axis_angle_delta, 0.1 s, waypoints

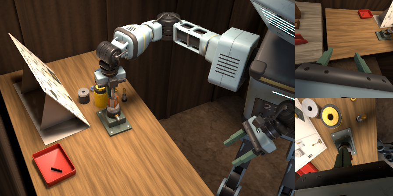R 235 -653 127, -1 0 -100, -80 60 1, 2. L 343 -127 226, 45 -55 -70, -78 -63 -1, 68. Base. Camera 1080 -53 1078, -65 -34 -68, -49 87 4

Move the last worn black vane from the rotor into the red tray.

right position: 0.0 0.1 3.2; rotation: 0.00 -0.10 -1.00 0.7; gripper: 0.0
left position: 0.0 0.0 -0.1
base: 0.0 0.0 0.0
